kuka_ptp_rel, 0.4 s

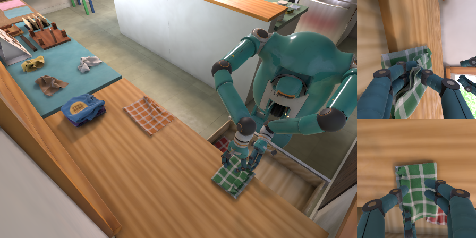R joints 91 30 -83 66 -96 71 -24, 591 -51 906, 21 4 -98, -17 -98 -7, 29, tips 0 -24 146, 12 23 147, -12 23 147. L joints 92 14 -124 101 -164 87 128, 486 11 817, 90 0 -44, 42 -27 87, 0, tips 0 4 143, 12 -7 145, -12 -6 145. Torso joints 489. Base. Camera 1119 30 1761, -55 -39 -74, -57 82 0

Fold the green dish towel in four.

R: PTP_REL {A1 0.08, A2 0.11, A3 0.02, A4 0.15, A5 -0.02, A6 0.02, A7 0.07}
L: PTP_REL {A1 0.92, A2 0.39, A3 -0.71, A4 0.82, A5 0.27, A6 -0.27, A7 4.61}
L: GRIP(18.5)
L: SET_thumb({thumb_x 0.0, thumb_y 15.9, thumb_z 4.8})
L: SET_index({index_x 0.0, index_y -14.2, index_z 2.8})
L: SET_middle({middle_x 0.0, middle_y -14.0, middle_z 3.4})
